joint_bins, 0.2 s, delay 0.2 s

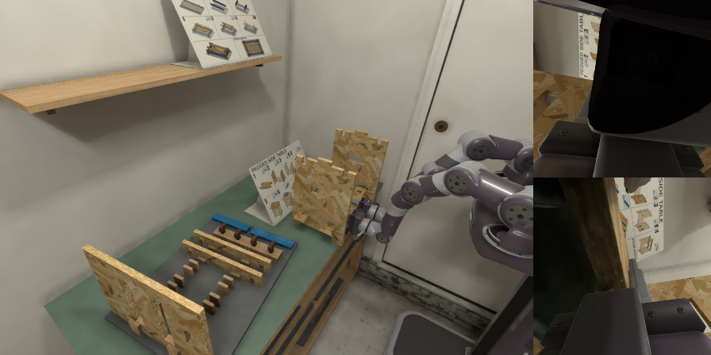R joints -22 82 51 31 20 -76 -95, 617 -48 879, 100 4 1, -1 0 100, 23. L joints -21 87 33 52 20 -83 -92, 612 57 875, 100 -2 -1, -1 -1 -100, 50. Torso joints 818. Base. Camera 267 1043 1678, 52 -68 -52, -80 -60 0

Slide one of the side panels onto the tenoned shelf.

128 128 127 128 128 128 128 34 128 128 128 128 128 128 128 28 128 128 128 128
